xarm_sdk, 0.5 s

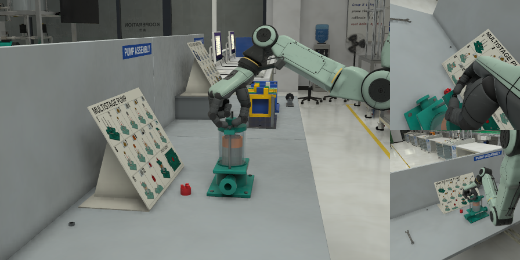R 579 -102 185, -1 -1 -100, 86 50 -1, 3, tips 23 40 129, 24 70 131, 8 54 85, -13 50 75. Base. Camera 435 1216 448, 17 -96 -20, -98 -17 -1
arm.set_servo_cartesian([578.8, -102.5, 185.3, -179.4, 0.4, 120.2])
arm.set_gripper_position(21)
arm.move_thumb(23.5, 39.8, 128.8)
arm.move_index(24.2, 69.7, 131.2)
arm.move_middle(8.2, 53.8, 84.6)
arm.move_ring(-13.4, 50.1, 75.5)
base.move(0.0, 0.0, 0.0)

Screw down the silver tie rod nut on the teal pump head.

arm.set_servo_cartesian([578.9, -102.5, 185.3, -179.5, 0.4, 120.2])
arm.set_gripper_position(0)
arm.move_thumb(11.2, 42.8, 128.3)
arm.move_index(35.5, 67.1, 131.0)
arm.move_middle(8.2, 53.8, 83.8)
arm.move_ring(-13.4, 50.1, 74.7)
base.move(-0.1, 0.0, 0.0)
